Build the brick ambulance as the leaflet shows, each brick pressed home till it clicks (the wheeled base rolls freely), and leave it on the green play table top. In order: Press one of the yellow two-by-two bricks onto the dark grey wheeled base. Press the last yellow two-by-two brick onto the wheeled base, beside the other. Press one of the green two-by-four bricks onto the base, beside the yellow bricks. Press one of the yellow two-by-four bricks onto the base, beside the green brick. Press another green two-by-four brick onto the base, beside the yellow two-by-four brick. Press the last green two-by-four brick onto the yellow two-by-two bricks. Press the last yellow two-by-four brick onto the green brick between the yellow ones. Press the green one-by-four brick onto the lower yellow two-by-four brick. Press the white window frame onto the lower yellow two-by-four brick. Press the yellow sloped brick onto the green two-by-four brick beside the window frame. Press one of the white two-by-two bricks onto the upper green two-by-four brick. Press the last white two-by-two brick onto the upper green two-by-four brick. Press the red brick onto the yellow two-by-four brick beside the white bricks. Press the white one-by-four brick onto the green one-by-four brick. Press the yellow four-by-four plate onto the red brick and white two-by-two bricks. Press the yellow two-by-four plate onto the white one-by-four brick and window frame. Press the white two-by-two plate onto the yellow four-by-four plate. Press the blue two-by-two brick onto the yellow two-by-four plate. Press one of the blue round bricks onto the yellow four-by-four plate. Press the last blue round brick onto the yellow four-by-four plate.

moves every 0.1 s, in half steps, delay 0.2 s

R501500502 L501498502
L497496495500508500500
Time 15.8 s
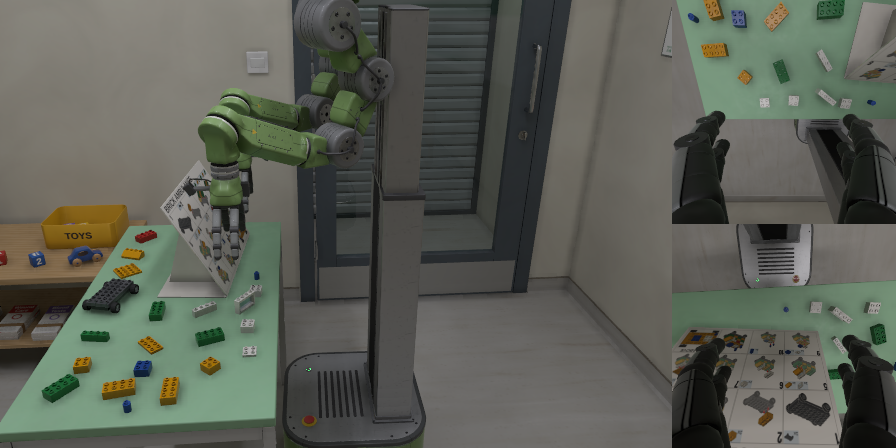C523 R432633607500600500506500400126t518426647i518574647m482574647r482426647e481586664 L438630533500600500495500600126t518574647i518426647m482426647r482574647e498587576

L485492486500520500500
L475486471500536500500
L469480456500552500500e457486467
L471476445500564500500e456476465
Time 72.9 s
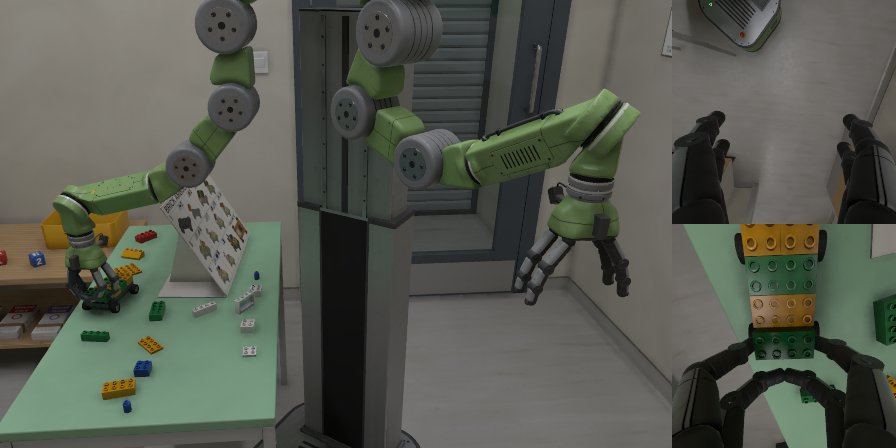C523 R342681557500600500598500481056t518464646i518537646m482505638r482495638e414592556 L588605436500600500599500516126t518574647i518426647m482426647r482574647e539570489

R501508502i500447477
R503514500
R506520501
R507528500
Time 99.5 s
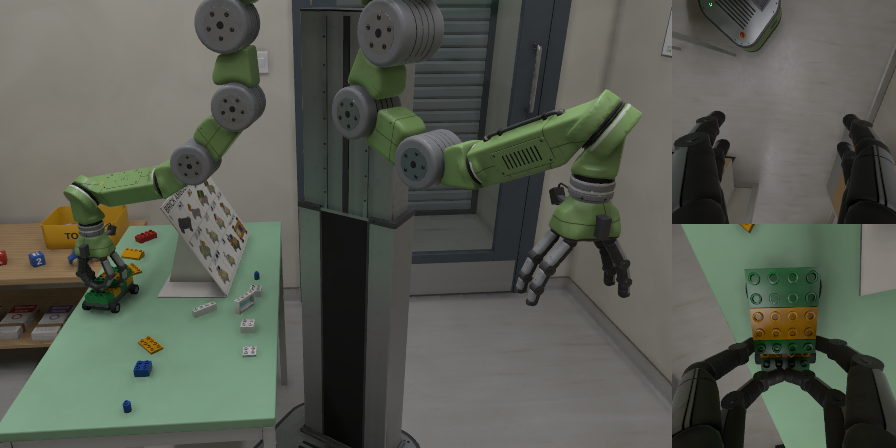C523 R344678568499600501598501483056t518465646i518537646m482505639r482495639e416592559 L588605436500600500599500516126t518574647i518426647m482426647r482574647e539570489

R506510501t500529491i500458486m500486492r500514492
R503502500500500500500t500510498i500484498m500495498r500505498
R501502502t500499500i500500501m500501500r500499500
Rt500499500i500501500
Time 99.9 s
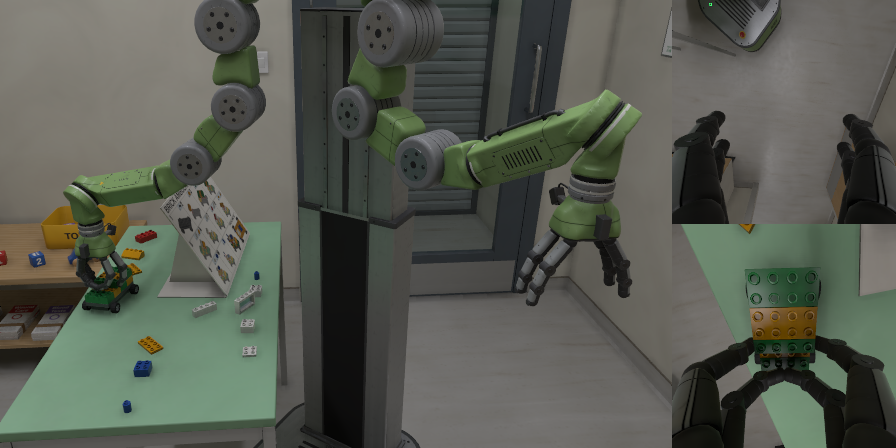C523 R344678568500600501599500483056t518465646i518537646m482505639r482495639e416592559 L588605436500600500599500516126t518574647i518426647m482426647r482574647e539570489

R501500502t500499500i500501500m500501500r500499500
Rt500498500i500501500m500502500r500498500
R500498500t500495500i500505500m500508502r500492502
R500494500t500488500i500511500m500524505r500476505
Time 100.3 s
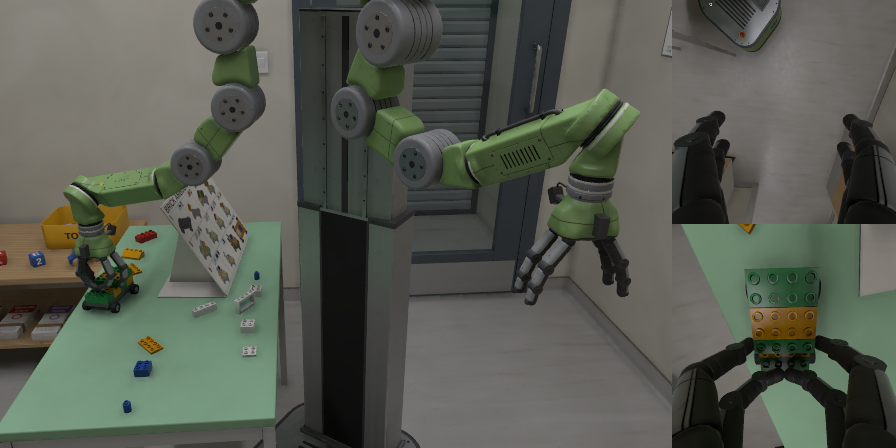C523 R344678568500600501598501483062t518462646i518540647m482507640r482493640e417592559 L588605436500600500599500516126t518574647i518426647m482426647r482574647e539570489

R500476500i500511500m500532506r500468506e504490499
R504460495t500501500i500499500m500520504r500480504
R516454471t500500501i500500499m500516501r500484501
R528456443t500496500i500504499m500512500r500488500
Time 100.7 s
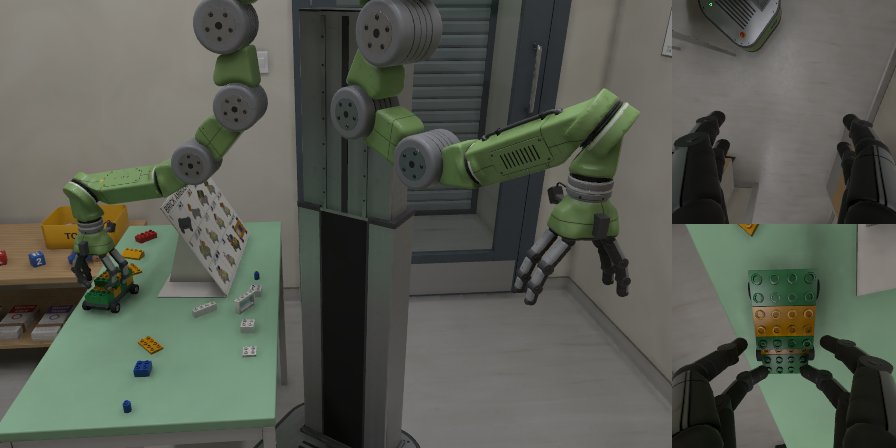C523 R344675567499600501598501483082t518451646i518550647m482532646r482468646e417591559 L588605436500600500599500516126t518574647i518426647m482426647r482574647e539570489

R541464417t500495500i500505500m500511500r500489500
R550474398t500499499i500502500
R556486389t500502500i500498500
R558492388497498500500t500502500i500497500
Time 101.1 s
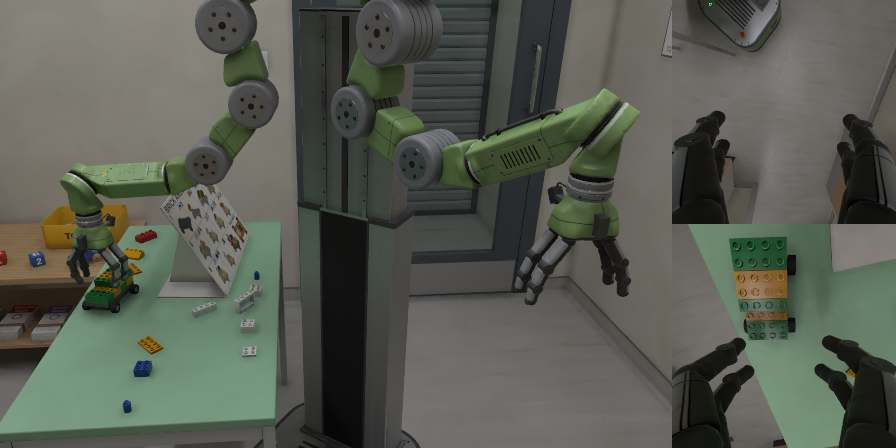C523 R350667554499600501598501483086t518449646i518551646m482546646r482454646e425590556 L588605436500600500599500516126t518574647i518426647m482426647r482574647e539570489

R559496389497482500500
R560498391499462498500
R561500393498450497500i500499500
R563500392496448498500
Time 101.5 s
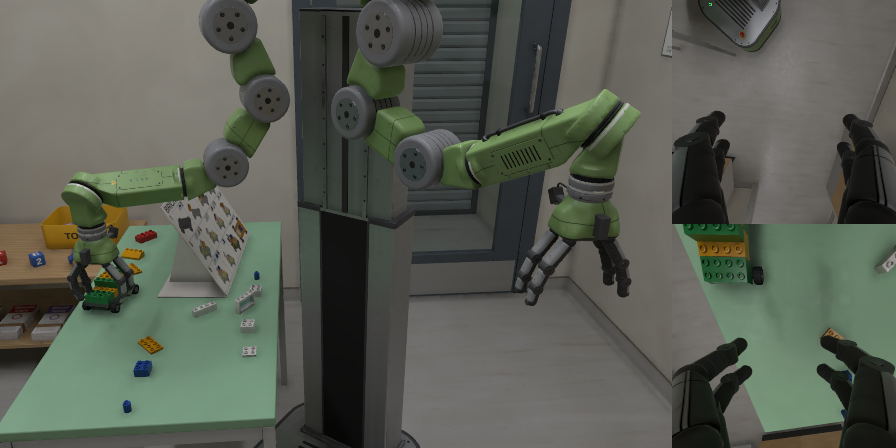C523 R362665530499600502600501491081t518452646i518549646m482547646r482453646e434591554 L588605436500600500599500516126t518574647i518426647m482426647r482574647e539570489

R568502395497448500500
R571504400499446498500
R578504403499446498500
R585504410498446497500
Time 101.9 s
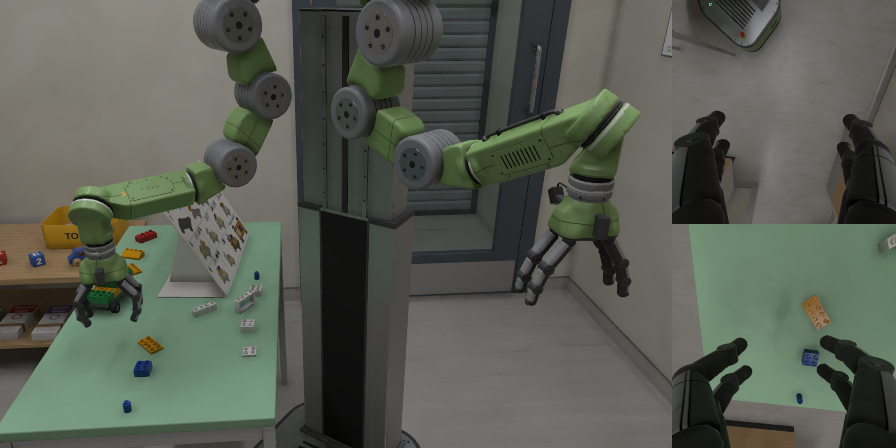C523 R376665508499600501596501528081t518452646i518548646m482547646r482453646e437591553 L588605436500600500599500516126t518574647i518426647m482426647r482574647e539570489

R596508424498446497500
R606510439496446498500
R615510462496446498500
R622510482499446498500
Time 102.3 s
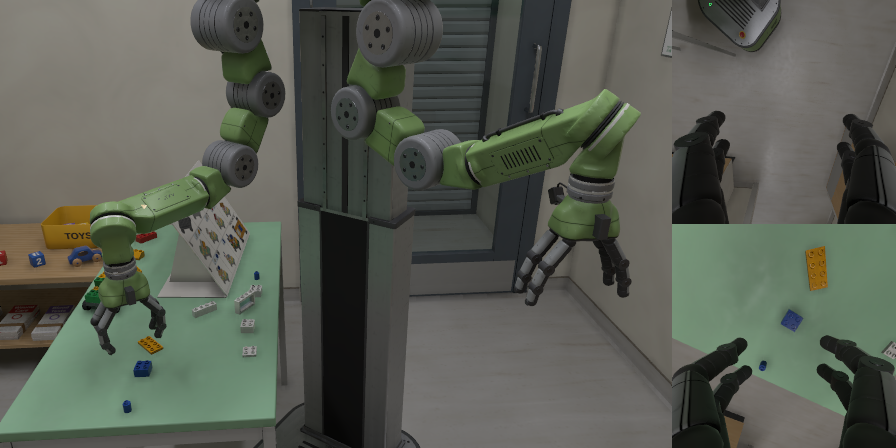C523 R394666490499600501578500563081t518452646i518548646m482547646r482453646e438591552 L588605436500600500599500516126t518574647i518426647m482426647r482574647e539570489

R625508497499446498500
R625508509498446497500
R624508519499446496500
R624508522500446497500
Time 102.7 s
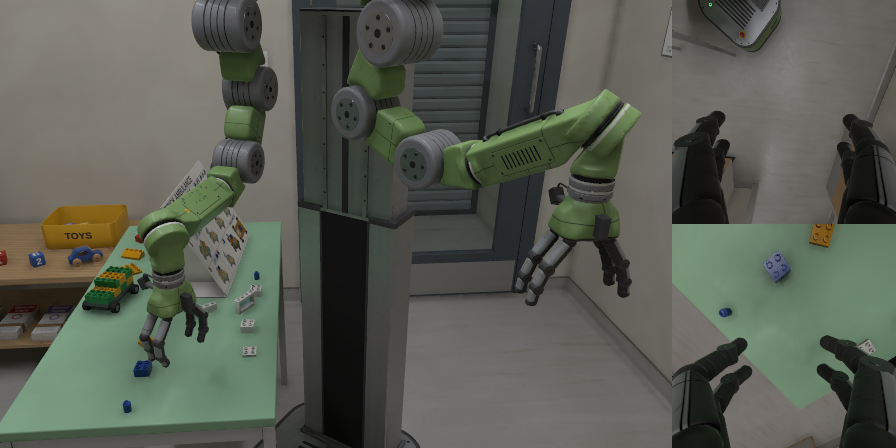C523 R419668486498600500548500588080t518452646i518548646m482547646r482453646e441591557 L588605436500600500599500516126t518574647i518426647m482426647r482574647e539570489

R622510523500446497500
R622512526499448496500
R623514528499456496500e483496504
R621516529500468497500
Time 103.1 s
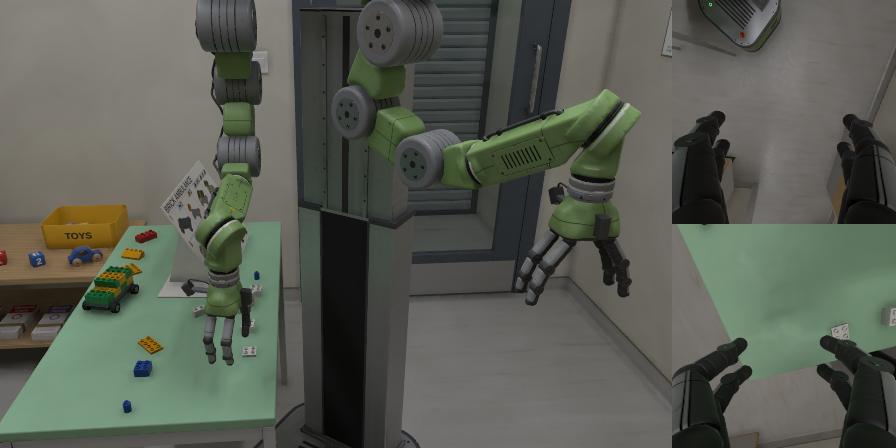C523 R445670490499600501512500599080t518452646i518548646m482547646r482453646e441591565 L588605436500600500599500516126t518574647i518426647m482426647r482574647e539570489

R621518529500484497500
R621520529499494496500
R614522529
R606520525
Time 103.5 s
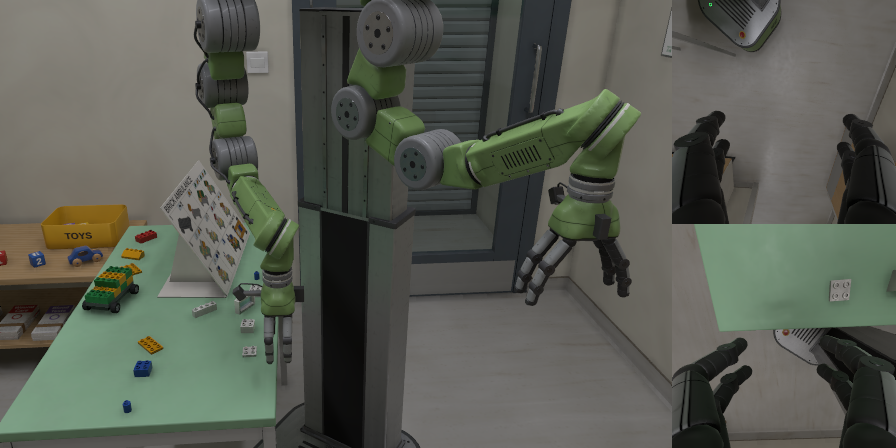C523 R471673496499600500493500600080t518452646i518548646m482547646r482453646e438591563 L588605436500600500599500516126t518574647i518426647m482426647r482574647e539570489

R585518523
R562514518
R533506511
R511502505
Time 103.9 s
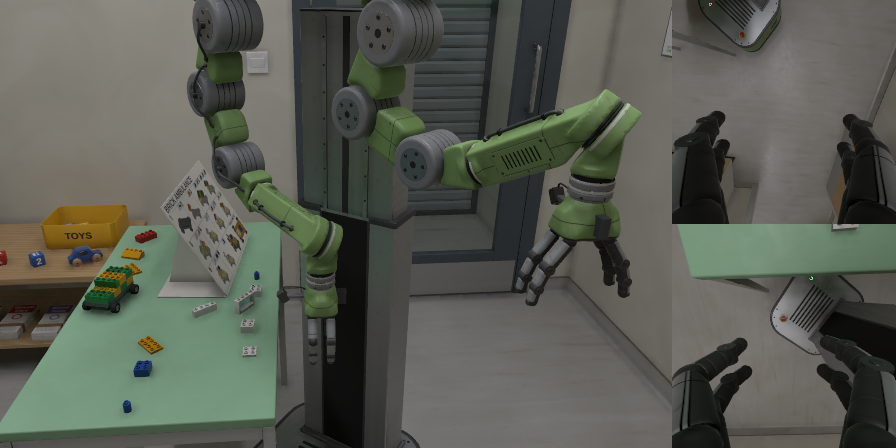C523 R491677500499600500492500600080t518452646i518548646m482547646r482453646e441593556 L588605436500600500599500516126t518574647i518426647m482426647r482574647e539570489

hold
hold
hold
hold
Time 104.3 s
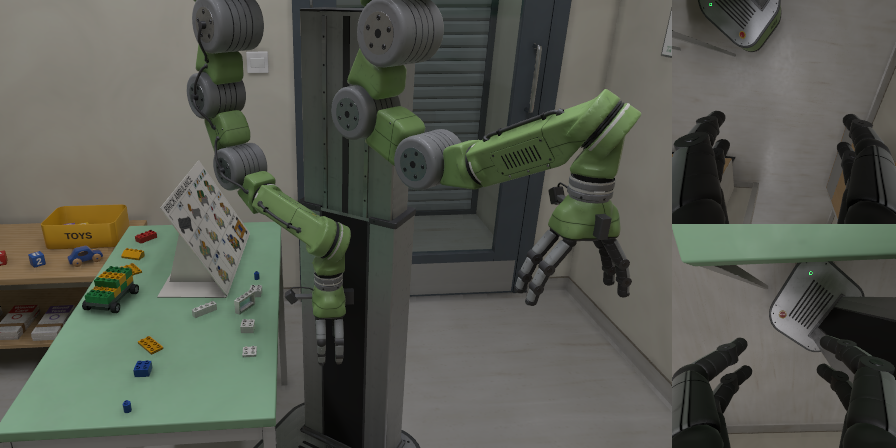C523 R494678501500600500492500600080t518452646i518548646m482547646r482453646e442594555 L588605436500600500599500516126t518574647i518426647m482426647r482574647e539570489

B500498497
B498492488
B495484475
B492476461
B490468450
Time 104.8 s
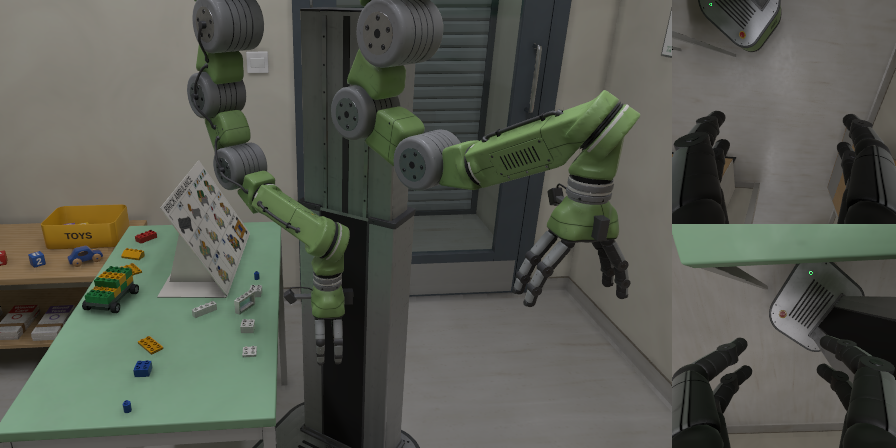C523 R493678501500600500494500600080t518452646i518548646m482547646r482453646e441594556 L586606435500600500599500515126t518574647i518426647m482426647r482574647e537570489

B488462440
B487457432
B485454425
B484452422
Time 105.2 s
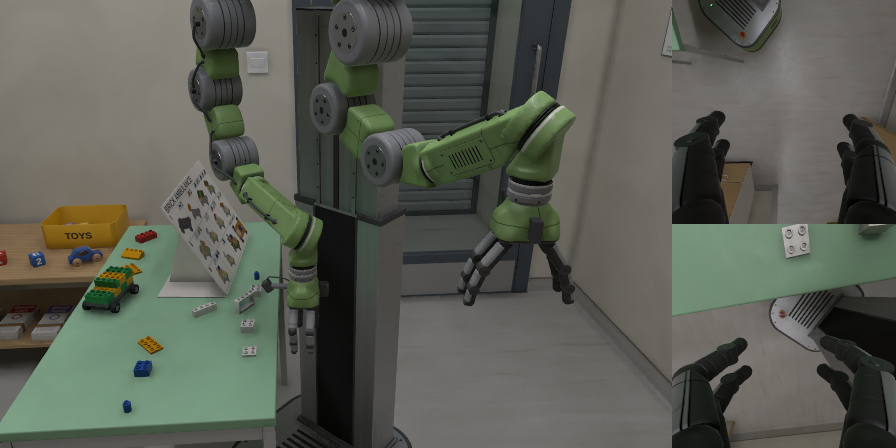C523 R477678512500600500508500600080t518452646i518548646m482547646r482453646e434594574 L561605434500600500600500501126t518574647i518426647m482426647r482574647e520570495

B483451422
B484452423
B485456428
B486460434
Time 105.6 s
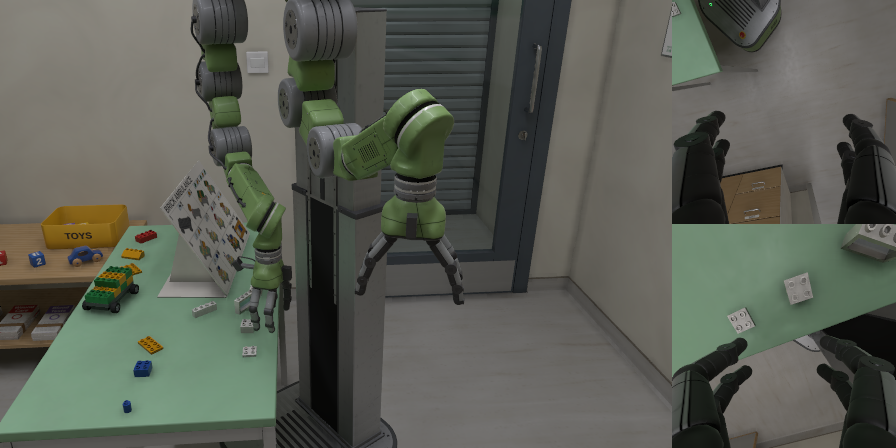C523 R457678533501600500530500596080t518452646i518548646m482547646r482453646e429594602 L521605438500600500598500478126t518574647i518426647m482426647r482574647e495570506

B488465444
B491471454
B494479466
B497487479
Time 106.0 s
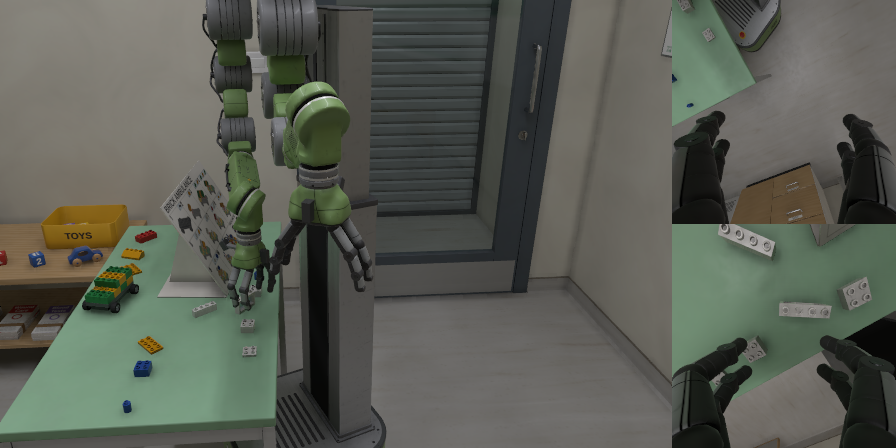C523 R444678556501600500548500588080t518452646i518548646m482547646r482453646e430594628 L488605451501600500592499460126t518574647i518426647m482426647r482574647e476570521

hold
hold
hold
hold
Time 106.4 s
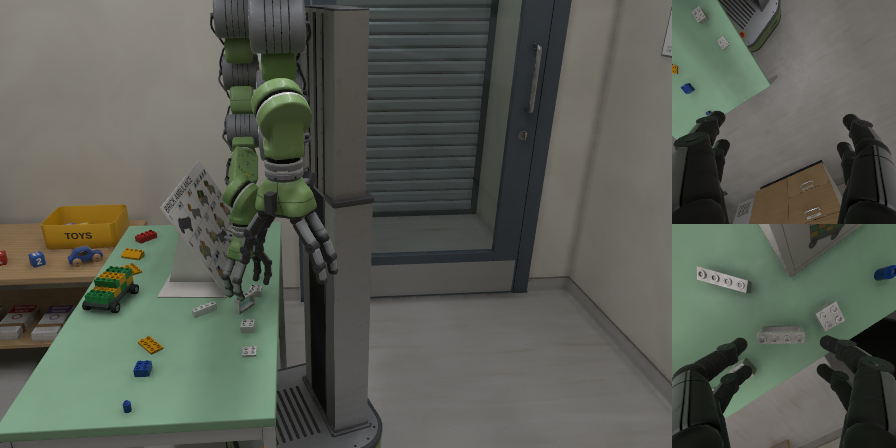C523 R440678564501600499554500584080t518452646i518548646m482547646r482453646e431594637 L477605456500600499589499454126t518574647i518426647m482426647r482574647e470570527

hold
hold
hold
hold
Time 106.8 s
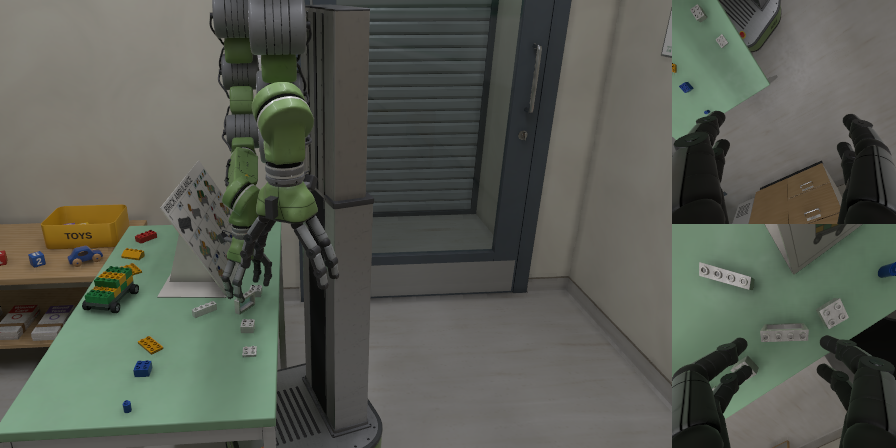C523 R441678563500600500553500585080t518452646i518548646m482547646r482453646e431594637 L478605454500600500589500454126t518574647i518426647m482426647r482574647e470570527

hold
R502518499
R503538498t500503500i500497500m500496500r500503500
R503544500t500508500i500491500m500491500r500509500
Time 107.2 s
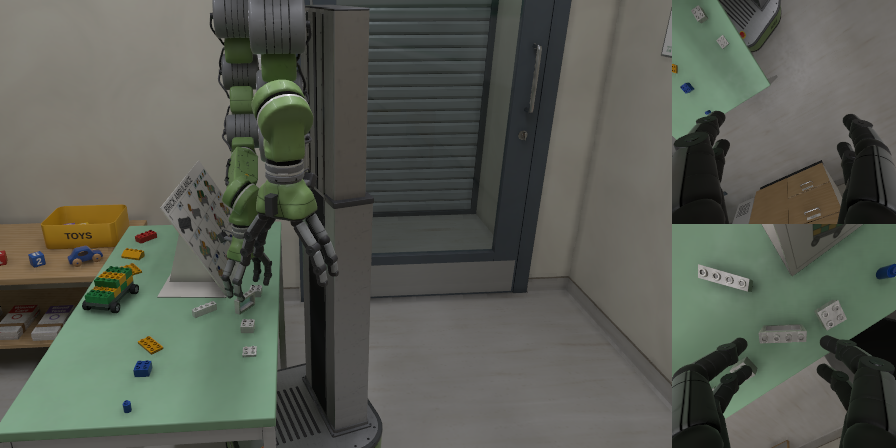C523 R441678563500600500553500585080t518452646i518548646m482547646r482453646e431594637 L478605455500600500589500454126t518574647i518426647m482426647r482574647e470570527

R500538500t500511500i500488500m500487500r500513500
R500526503t500511500i500488500m500488500r500512500
R500516503t500511500i500488500m500488500r500512500
Rt500499500i500501500m500489500r500512500
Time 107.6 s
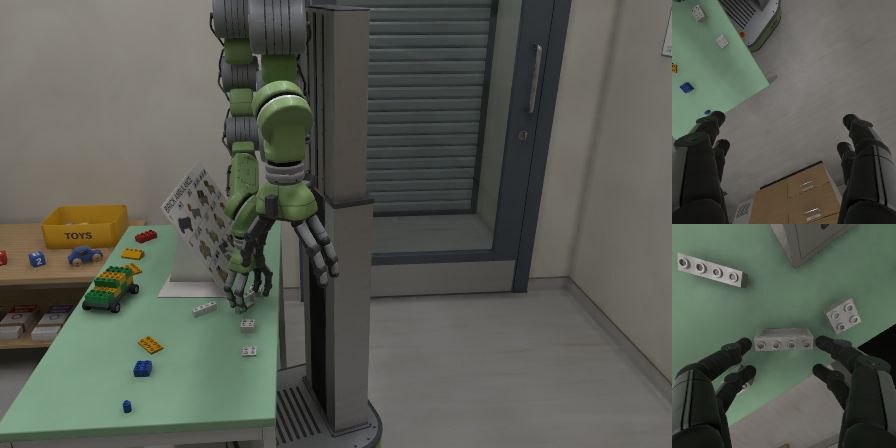C523 R441686562500600500553500585066t518459646i518541646m482540646r482460646e432595634 L478605455500600500589500454126t518574647i518426647m482426647r482574647e470570527

R500504503t500502500i500494500m500498500r500503500
R500504503t500506499i500488498m500496499r500504499
Rt500510499i500484498m500493498r500506498
R500502503500498500500
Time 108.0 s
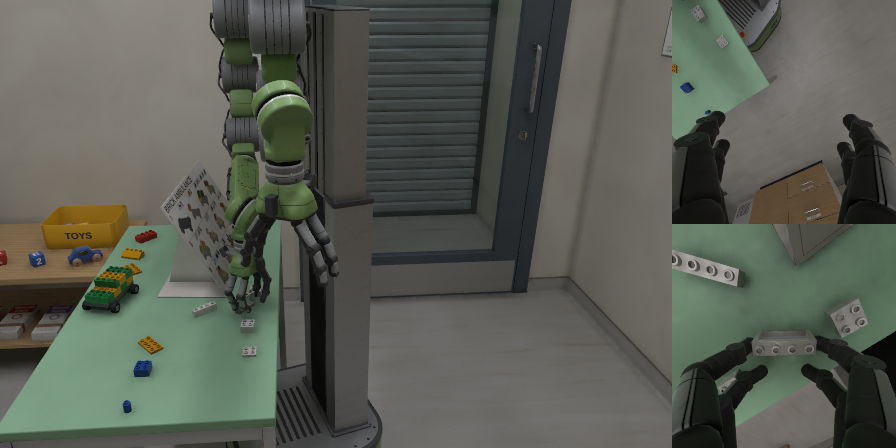C523 R441688563500600500553500585061t518462647i518539647m482528646r482472646e432595633 L478605455500600500589500454126t518574647i518426647m482426647r482574647e470570527

Rt500512498i500482497m500492498r500508498
hold
R500502503t500512498
Rr500501500
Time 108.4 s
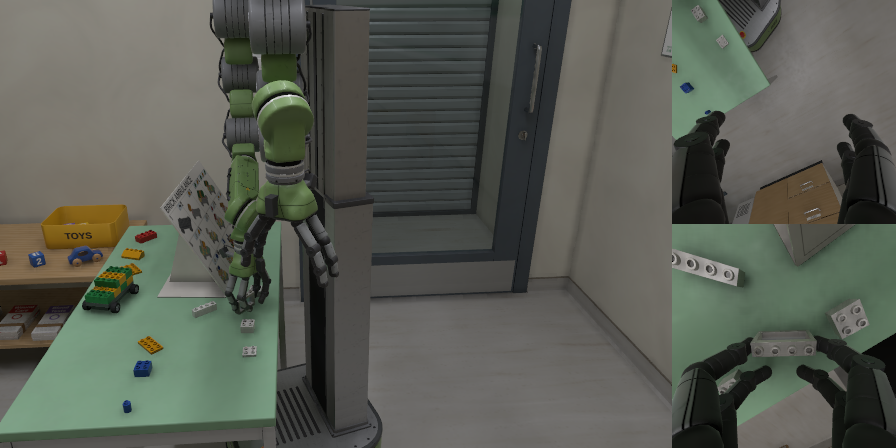C523 R441688563500600500553500585058t518463647i518537646m482521644r482478644e432595633 L478605455500600500589500454126t518574647i518426647m482426647r482574647e470570527

R500500503
R500498503
R500492503 L500498503
R498474501
R492456499
